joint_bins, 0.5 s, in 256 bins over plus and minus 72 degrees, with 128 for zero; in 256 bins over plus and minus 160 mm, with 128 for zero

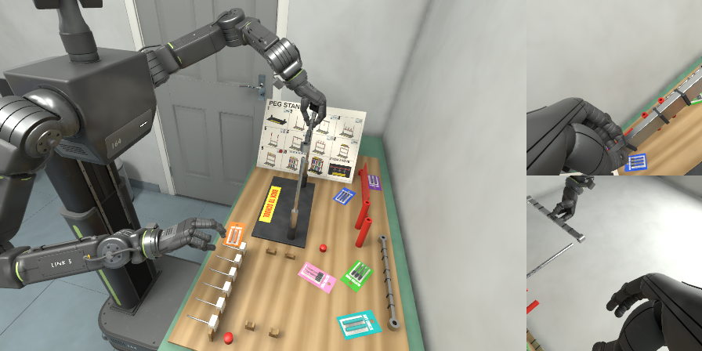R joints -25 33 -2 132 -5 -4 29, 446 -193 224, 83 26 -50, 45 24 86, 38, tips 13 14 105, 20 64 106, 5 65 105, -8 33 56, -18 32 50. L joints 120 42 -115 99 75 -61 63, 601 180 366, 6 1 -100, -100 -1 -6, 3, tips 13 -32 104, 20 -47 105, 6 -47 105, -8 -35 47, -18 -35 42. Torso joints 811. Base. Camera 628 -548 706, -18 78 -60, 97 25 4

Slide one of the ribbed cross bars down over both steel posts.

128 128 128 128 128 128 128 120 128 128 128 128 128 128 128 128 128 128 128 128 128 128 128 128 128 126 129 127 129 129 0 128 128 128 128 128 128 128 128 128 128 128 128 128 128 128 129 128 128 128
